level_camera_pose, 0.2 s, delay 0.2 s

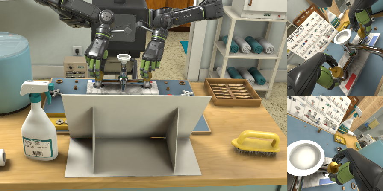R -142 645 1274, 0 100 0, -35 0 -94, 38, tips 15 20 124, 24 73 126, 5 74 125, -10 43 56, -22 42 51. L 58 644 1294, -1 100 0, 36 0 93, 38, tips 15 -20 124, 24 -73 125, 6 -73 126, -10 -43 56, -22 -42 51. Base. Camera 744, 3 50 86, 100 -7 0
R464661569500600500465500406038t500500500i500500500m500500500r500500500l500500500 L515661573499600500536500593038t500500500i500500500m500500500r500500500l500500500 B500500500

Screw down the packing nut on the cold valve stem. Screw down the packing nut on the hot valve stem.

R464661569500600500541500409040i500501500m501500500r500498506l500499503 L514661573500600500459500591040t501501500r500501502l500501501
